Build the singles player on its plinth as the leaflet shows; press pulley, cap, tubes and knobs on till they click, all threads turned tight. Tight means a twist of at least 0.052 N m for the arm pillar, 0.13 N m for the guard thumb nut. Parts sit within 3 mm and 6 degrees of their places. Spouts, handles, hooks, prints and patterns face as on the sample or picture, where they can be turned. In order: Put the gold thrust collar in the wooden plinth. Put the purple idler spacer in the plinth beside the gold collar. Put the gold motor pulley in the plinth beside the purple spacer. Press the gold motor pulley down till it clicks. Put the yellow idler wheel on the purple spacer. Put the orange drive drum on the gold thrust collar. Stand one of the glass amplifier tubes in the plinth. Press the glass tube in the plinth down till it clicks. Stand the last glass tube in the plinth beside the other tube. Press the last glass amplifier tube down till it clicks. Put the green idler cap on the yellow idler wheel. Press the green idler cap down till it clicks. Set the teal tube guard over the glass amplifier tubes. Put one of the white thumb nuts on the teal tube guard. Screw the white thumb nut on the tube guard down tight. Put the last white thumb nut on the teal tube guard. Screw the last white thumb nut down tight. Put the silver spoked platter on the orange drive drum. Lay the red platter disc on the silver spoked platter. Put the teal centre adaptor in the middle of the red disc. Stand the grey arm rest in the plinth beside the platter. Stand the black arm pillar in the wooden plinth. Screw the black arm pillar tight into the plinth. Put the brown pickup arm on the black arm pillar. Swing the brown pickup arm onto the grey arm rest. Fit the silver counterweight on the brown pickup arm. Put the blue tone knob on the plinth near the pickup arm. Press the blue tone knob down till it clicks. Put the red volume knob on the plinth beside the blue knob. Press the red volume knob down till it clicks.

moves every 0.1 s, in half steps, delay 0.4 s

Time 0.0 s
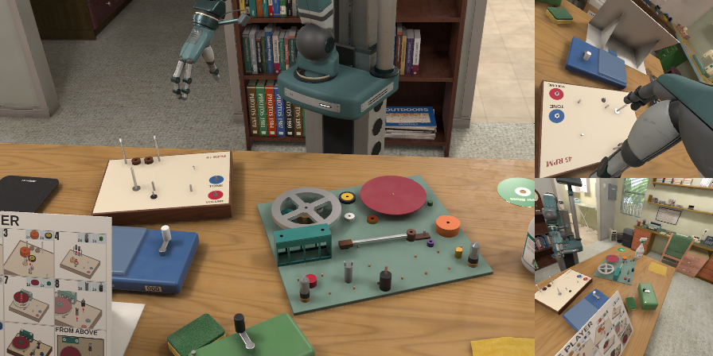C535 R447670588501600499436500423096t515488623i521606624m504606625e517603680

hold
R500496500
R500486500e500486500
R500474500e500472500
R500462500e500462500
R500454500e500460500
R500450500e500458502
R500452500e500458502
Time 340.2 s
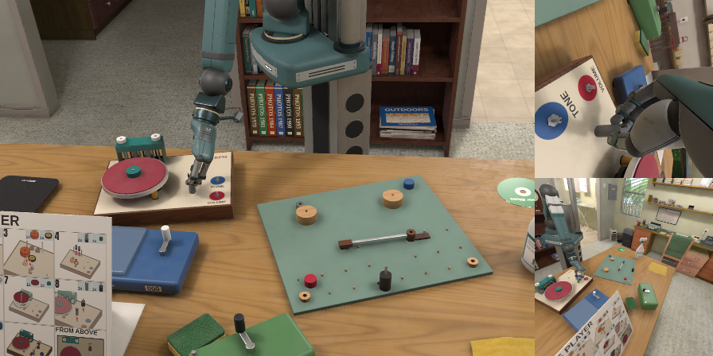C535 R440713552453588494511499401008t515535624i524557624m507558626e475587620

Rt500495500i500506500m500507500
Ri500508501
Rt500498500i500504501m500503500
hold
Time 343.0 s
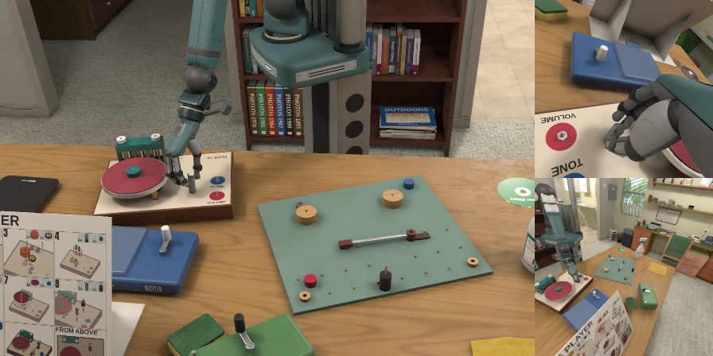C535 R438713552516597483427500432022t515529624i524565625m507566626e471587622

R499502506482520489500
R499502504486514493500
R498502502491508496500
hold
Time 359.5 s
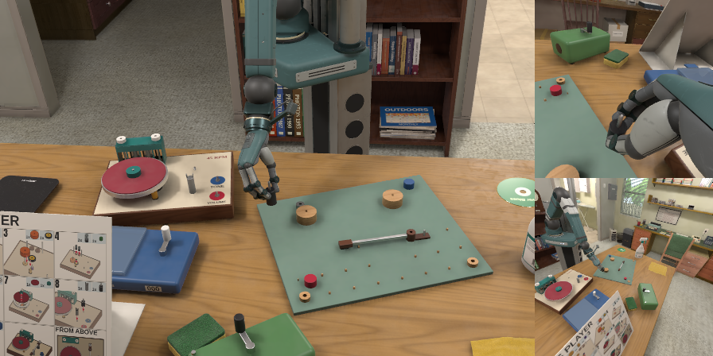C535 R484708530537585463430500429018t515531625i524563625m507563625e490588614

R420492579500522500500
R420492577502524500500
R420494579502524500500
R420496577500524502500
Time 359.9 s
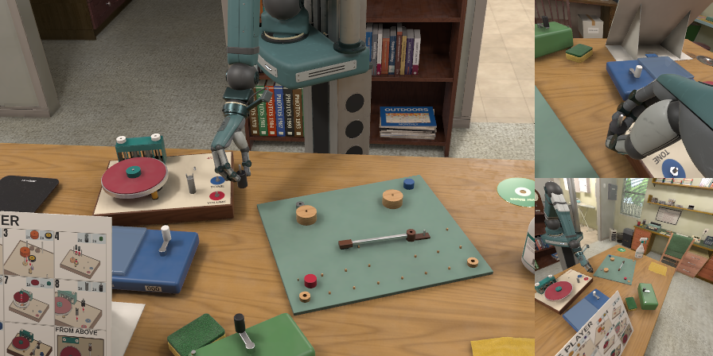C535 R467707547531585458420500440018t515531625i524563625m507563625e483583622

R427504572500524502500
R435516562500520500500
R457530541502514500500
R479536518
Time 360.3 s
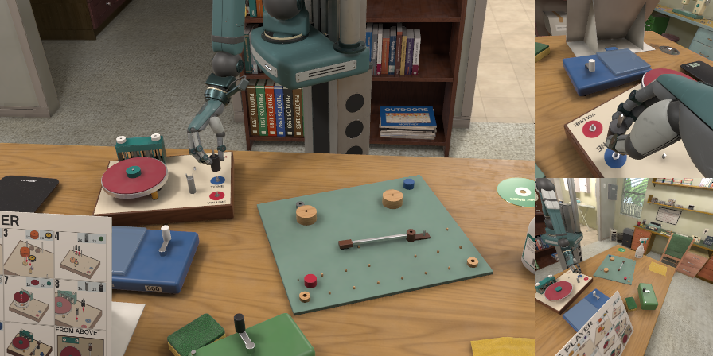C535 R451705564524585454411501455018t515531625i524563625m507563625e477579630

R493526506
hold
hold
hold
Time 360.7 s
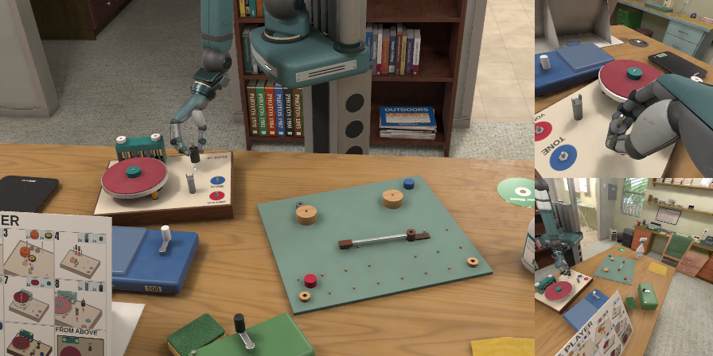C535 R438709576517585451405501468018t515531625i524563625m507563625e470580633

R498500500501498504500
R500498500503494505500
R500498500503494505500
R500498500503496504500
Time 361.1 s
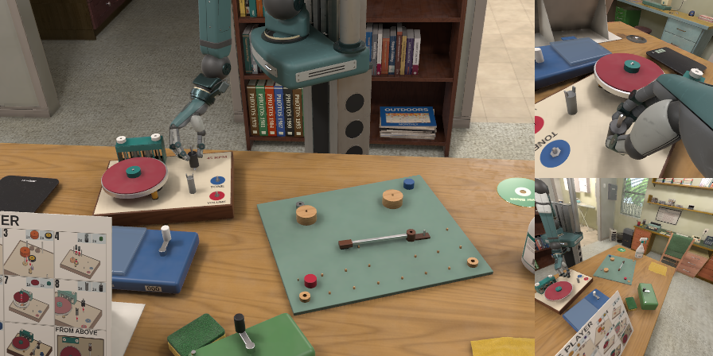C535 R437712577516586451405500469018t515531625i524563625m507563625e468583631

hold
R500500500
R500506500
R500510500
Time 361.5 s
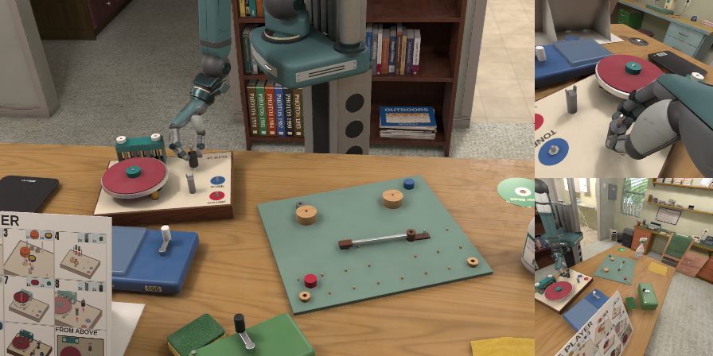C535 R437712577515587453406498466018t515531625i524563625m507563625e468583631

R500512500
R500512500
R500508500
hold
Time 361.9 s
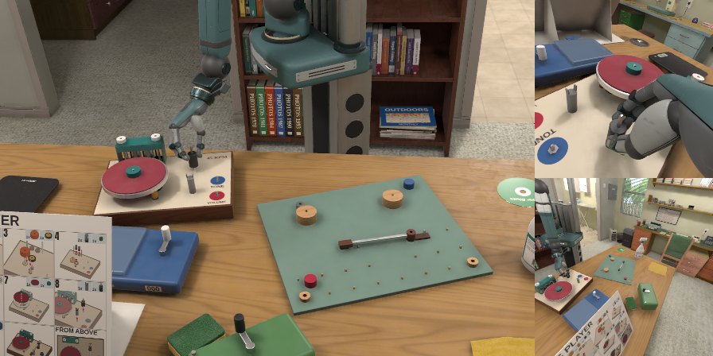C535 R437712577515587454406498465018t515531625i524563625m507563625e468583631

hold
Rt500509498i499497499m499495498
Rt500503499i500499499m500498499
Rt500499500i500501500m500501500
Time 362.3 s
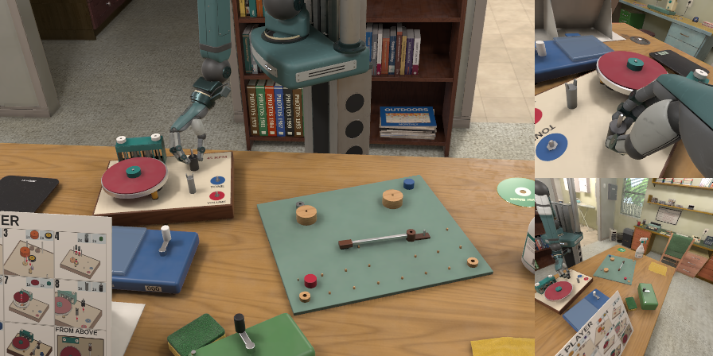C535 R437715577515587454406498465018t515530625i524563625m507563625e466585629

Rt500497500i500503500m500503500
Rt500497500i500504500m500504500
hold
Ri500500501
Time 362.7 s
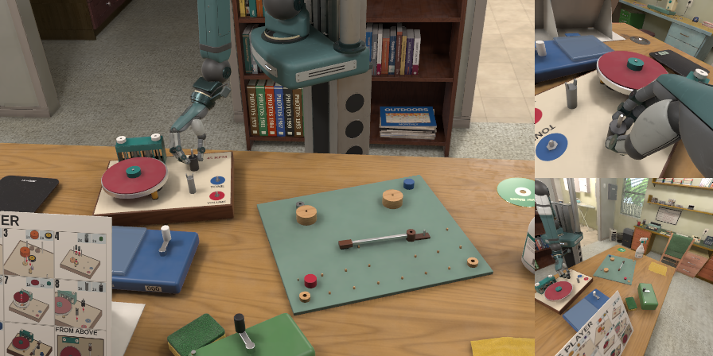C535 R437715577515587454406498465019t515529625i524564625m507563625e466585629

Ri500499500
R500500500500498502500i500499500
R500500500507494503500
R500500498513490502500
R499500496519484504500
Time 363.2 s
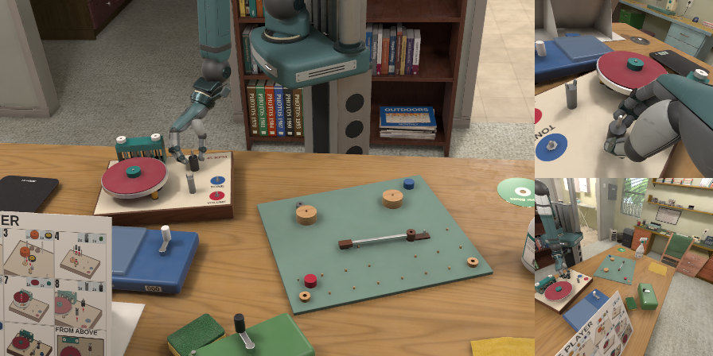C535 R437714577515587454406498465026t515526625i524567626m507567625e466585629

R499500494522478508500
R499498494522474510500
R501498496520474510500
R501498496519472513500
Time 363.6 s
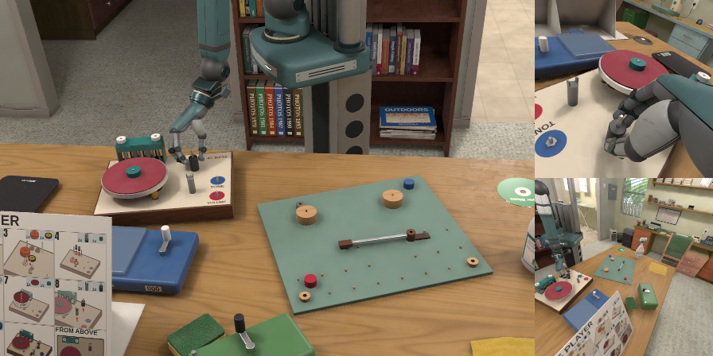C535 R437715577516590459408498461026t515526625i524566625m507567625e467584629

R501498496519472513500
R502500498517472513500
R501500496515470515500
R503498495513470516500
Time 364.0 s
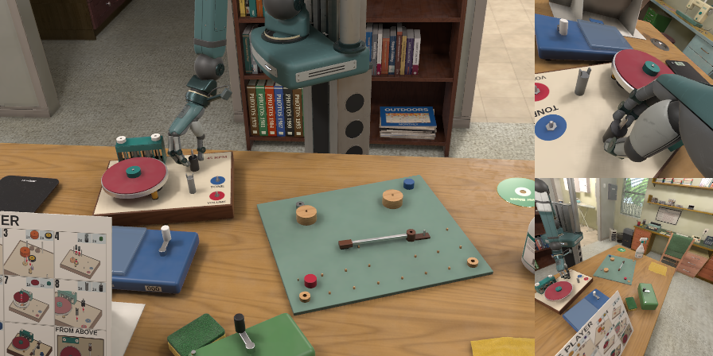C535 R437715576515596477416500445026t515526625i524566625m507567625e469582631

R504498497511472516500t500497499i500504500m500503500
R504492499503480516500
R502488500495488513500
R497490496492496510500t500499500
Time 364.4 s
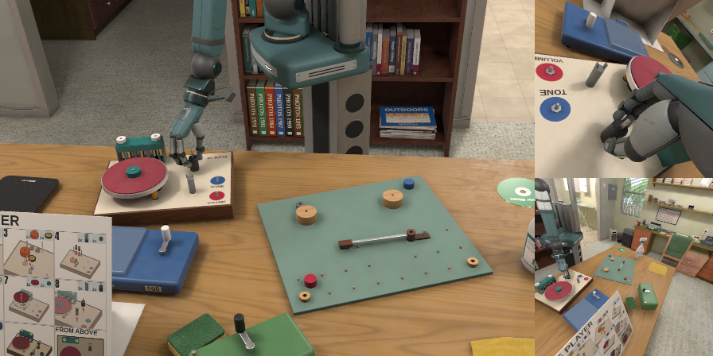C535 R437715576508599492430500428026t515526625i524566625m507567625e470582631

R494494489
R499498484498498500500
R504500481498496500500
R504500479
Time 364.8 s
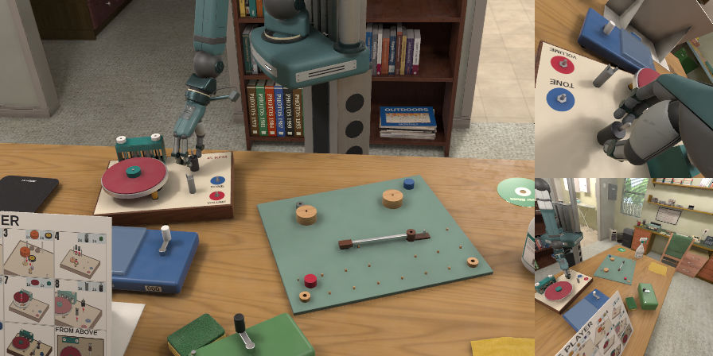C535 R437713576497600495443495418031t515524624i524570625m507570625e471581631

R500500478500498500500t501506500
R495500476500498500500t500508499
R489500476t498510499
R484502481t496510499
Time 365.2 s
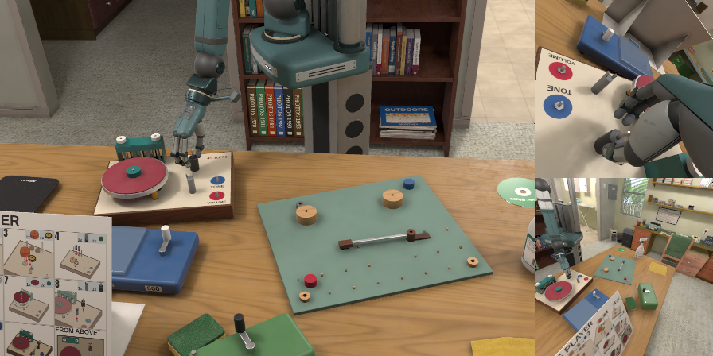C535 R437713573495600493444491417036t515519625i524570625m507570625e471581630

R481500487500502500500t494507499
R479500496t493503499
R478500502500504500500
R482502510500504500500t495498500
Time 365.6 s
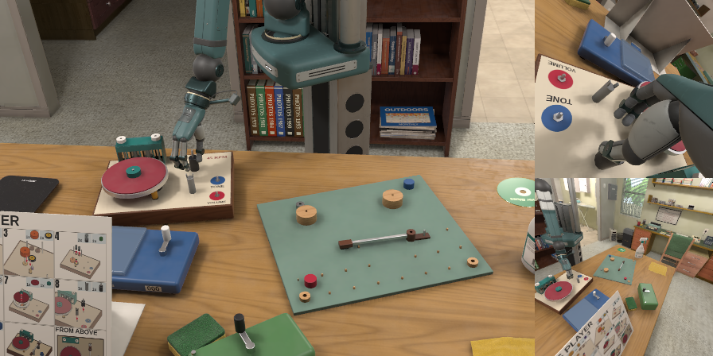C535 R436713568495600493445491417032t520524624i524570625m507570625e471583628

R487500517500504500500t496496500
R492500520500504500500t498495501
R496500521500504500500t501496501m499501500
R502500522t503497501
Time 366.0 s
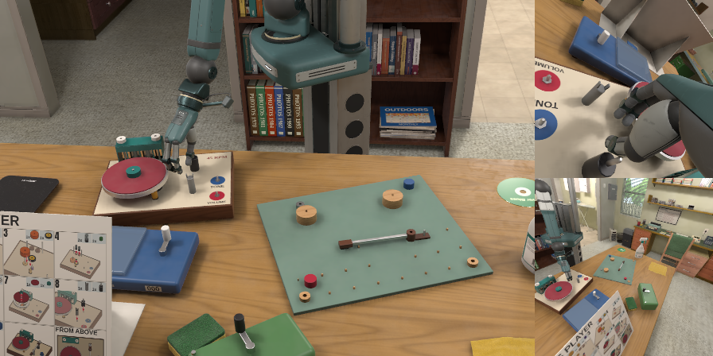C535 R432713567495600493444492418026t515530623i524570625m507570625e469584628

R510500518
R515502515t503497500
R520500510500498500500t504497500
R523500503500496500500
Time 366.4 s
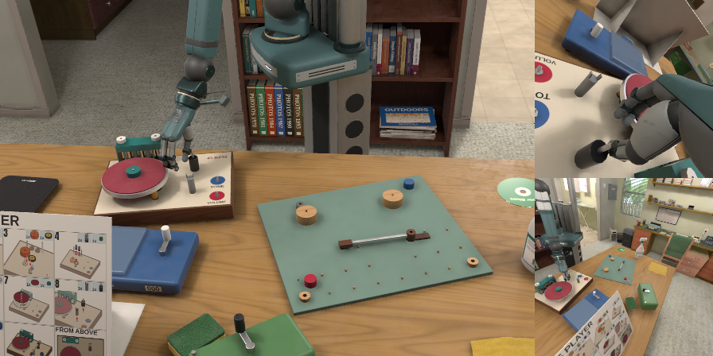C535 R430713571495600493441492420030t512525624i524570625m507570625e469583630

R522500496500496500500t506500500
R518500488500496500500t506502500
R515500483500496500500t505504500
R508500478500496500500t504506500
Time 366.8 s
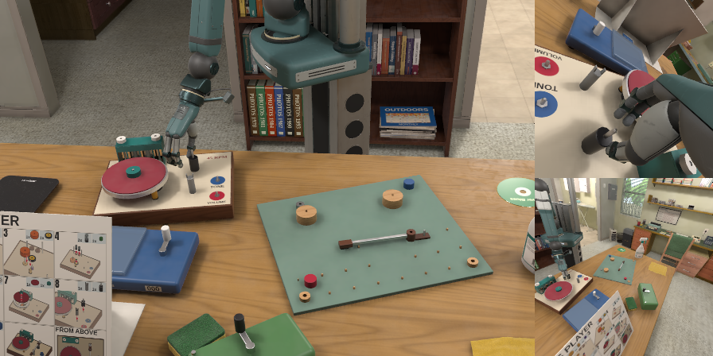C535 R433713574495600493442492419033t511522624i524570625m506571625e470582631

R500500478t502507500
R493500477498498500500t499507499
R489500478t497506499
R484500483500500500500t495505499
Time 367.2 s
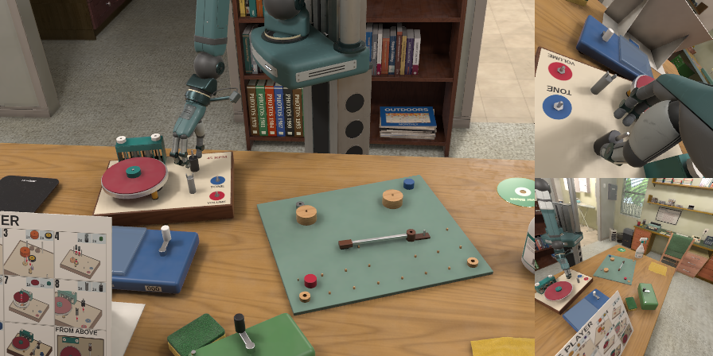C535 R437713572495600493445492417037t518519625i524570625m506571625e471582630

R479500488500502500500t494503500
R479500496500504500500t494501500
R480498504500504500500t494499500
R482500512500504500500t494498500
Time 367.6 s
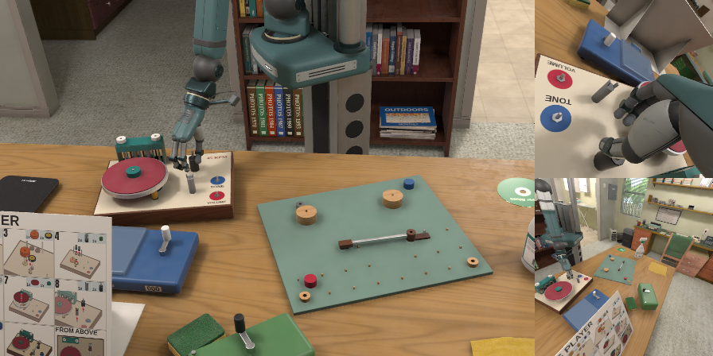C535 R436713568495600493445491417031t521524624i524570625m506571625e471583629

R487500517500504500500t494496500
R494500520500504500500t497495500
R498500521t500496501m500501501
R504502522500502500500t502498501
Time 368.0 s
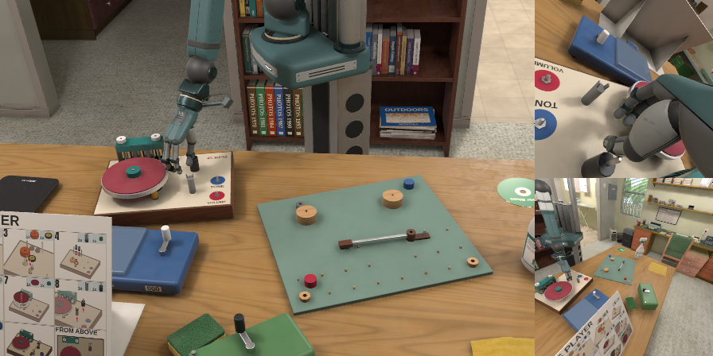C535 R432713567495600493443492418027t517529624i524570625m506571625e469584628

R510500520t503498500
R517500513t504498500
R520500508500498500500
R521500502500496500500t505499500
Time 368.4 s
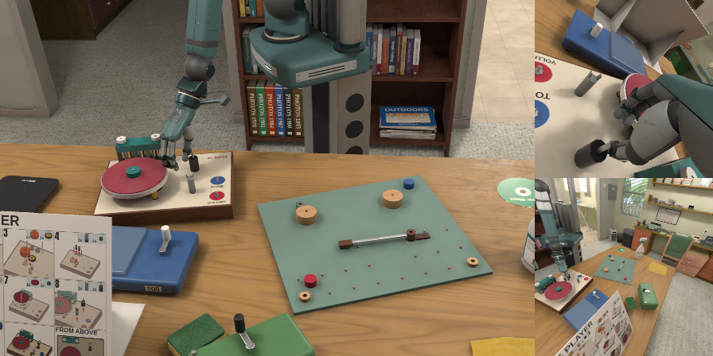C535 R430713571495600493441492420031t512525624i524570625m506570625e469583630

R520500496500496500500t506501500
R513500495t506502500
Rt505504500
Rt503505500
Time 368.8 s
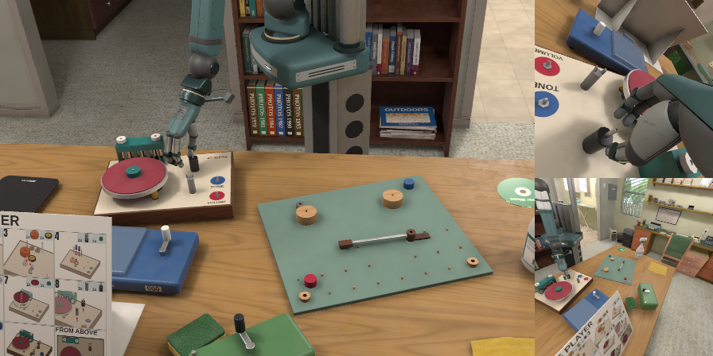C535 R433713574495600493441492419034t511522624i524570625m506570626e470582631

Rt502506500
R498500498t501506500
Rt500507499
Rt499507499
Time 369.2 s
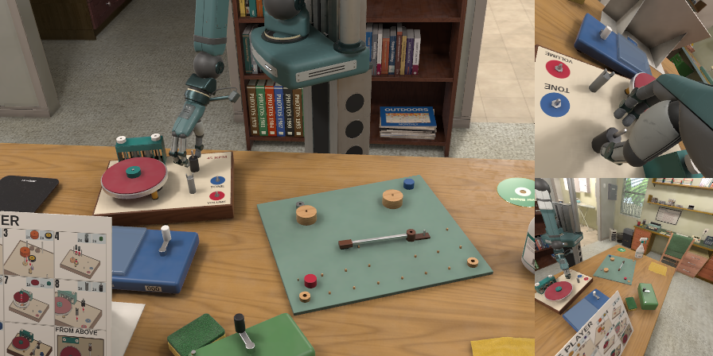C535 R436713574495600493443492418036t517519625i524570625m506570626e471581631

R501500494498498500500t499508499
R506500489t498508499
R507500482500496500500
R502500481500496500500t498509498
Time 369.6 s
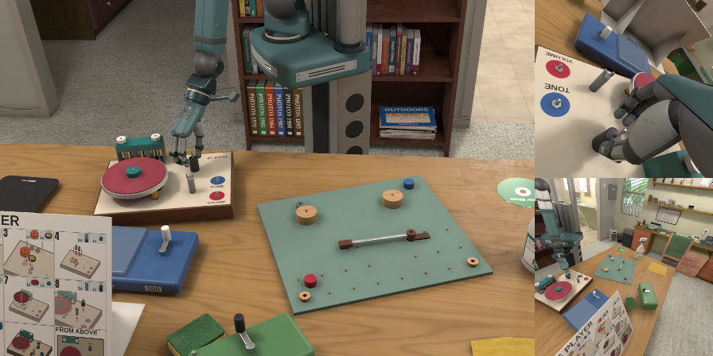C535 R436713574496600493443492418035t518520625i524570625m506570626e471581631

R498500480t498510498
R496500480498498500500t496510498
hold
R499498494t493507498
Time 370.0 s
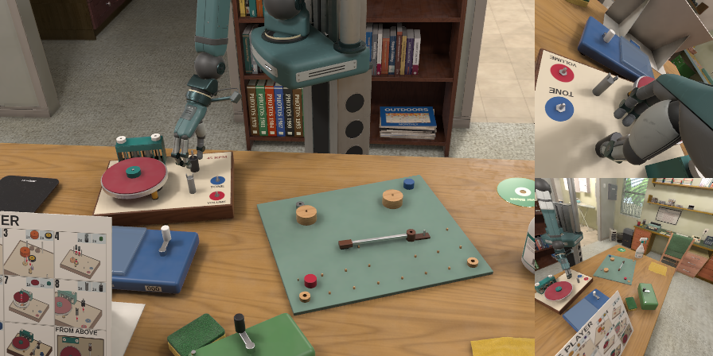C535 R438713572496600493445492417035t518520625i524570625m506570626e471581630

R500498498t492504499
Rt492502499
Rt491501500
Rt491499500
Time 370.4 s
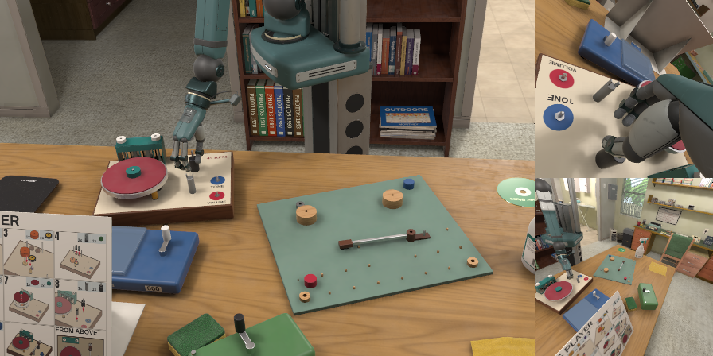C535 R437713569496600492445491417027t519528624i524570625m506570626e471582629

Rt490498500
R495498495
R490500490t489497499
R485500489t488497499
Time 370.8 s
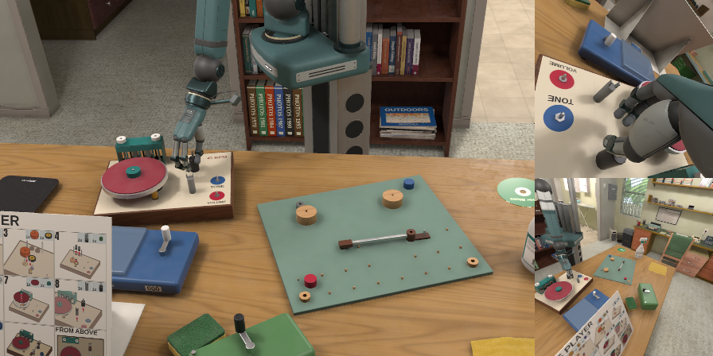C535 R437713569496600492445491417027t519528624i524570625m506570626e471582629

R484500491
R480500494500500502500t486501499
R481500496500500502500t484503498
R485502497500500500500t481506498
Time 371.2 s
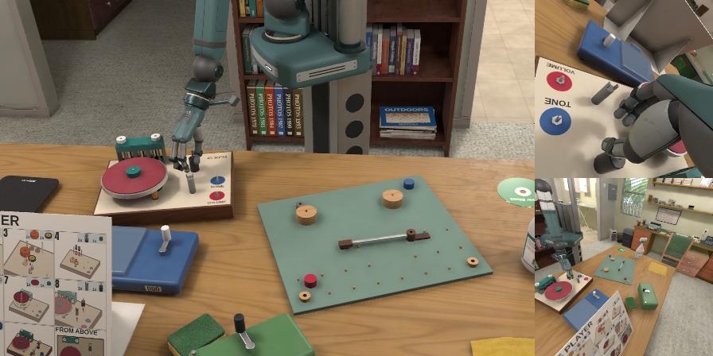C535 R436713568496600492445491417032t519524624i524570625m506570626e471583629

Rt480509497
Rt483509497
Rt492504498
Rt497501500
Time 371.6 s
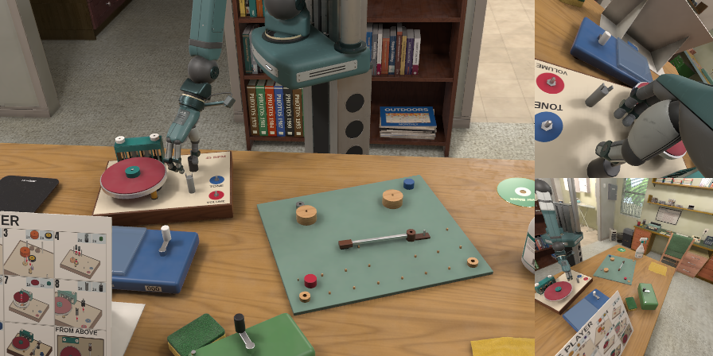C535 R433713567496600493443492418039t520517625i524570625m506570626e470583628

R491500498500500500500t500499500
R480500494500502500500t502497501
R494498493500500500500t509496502
R520498496500496500500t511496502
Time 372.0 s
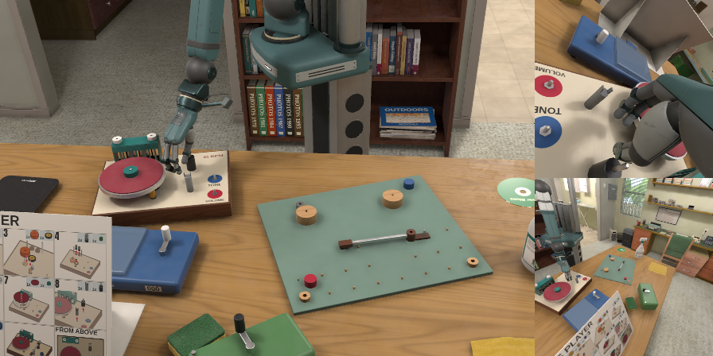C535 R432713567495600493443491418027t503528622i524570625m506570626e469584628

R532500506500494500500
R531500514
R525500523
R518500529t501500500
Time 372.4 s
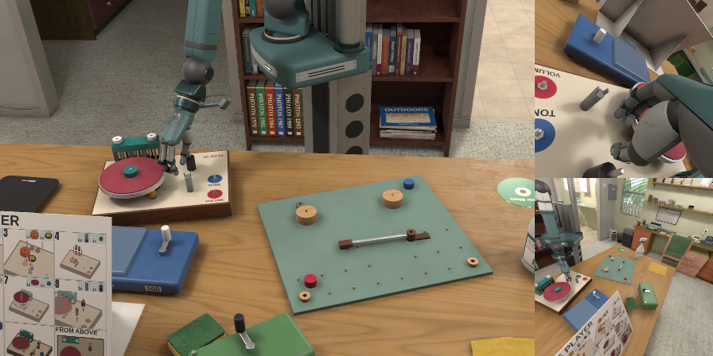C535 R431713566495600493443492418030t508525624i524570625m506570626e469584628

R507500533500502500500
R498500533500504500500
R490500531500506500500
R485500526500506500500
